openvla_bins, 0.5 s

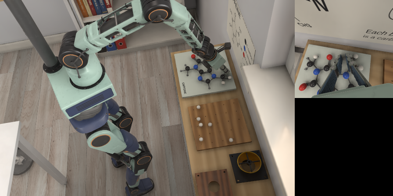R 367 -136 1512, 53 28 80, 49 67 -56, 15. Base. Camera 1260, -16 -56 -81

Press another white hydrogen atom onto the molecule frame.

128 128 128 129 128 128 56 128 128 128
